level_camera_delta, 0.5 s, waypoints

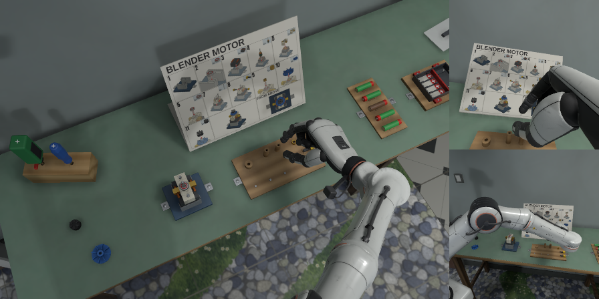R 174 964 426, -55 81 22, -15 -35 93, 7, tips 21 45 176, 22 86 178, 9 62 106, -14 57 94, -30 56 84. Base. Camera 1928, 0 92 40, 100 0 0

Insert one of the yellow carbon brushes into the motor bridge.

R602579557480482434501t500500500i500500500m500500500r500500500l500500500 B500500500
